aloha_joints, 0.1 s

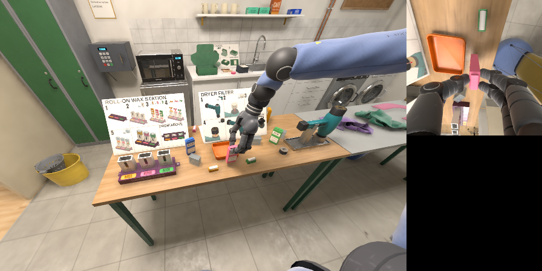R joints 131 55 -123 132 -62 23 -19, 564 -225 128, -2 27 -96, -99 -12 -1, 17, tips 0 -20 176, 15 19 178, -15 20 178. Torso joints 552. Base. Head -8 39. Camera 139 -20 559, 77 -11 -63, -15 -99 -1
[2.293, 0.965, -2.141, 2.305, -1.076, 0.408, -0.336, 0.11, 0.000, -0.020, 0.176, 0.015, 0.019, 0.178, -0.015, 0.020, 0.178, 0.552, 0.000, 0.000, 0.000, -0.146, 0.678]

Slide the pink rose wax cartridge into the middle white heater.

[2.302, 0.868, -2.086, 2.296, -1.039, 0.447, -0.216, 0.01, 0.000, -0.005, 0.171, 0.015, 0.007, 0.174, -0.015, 0.009, 0.174, 0.552, 0.000, 0.000, 0.000, -0.145, 0.678]
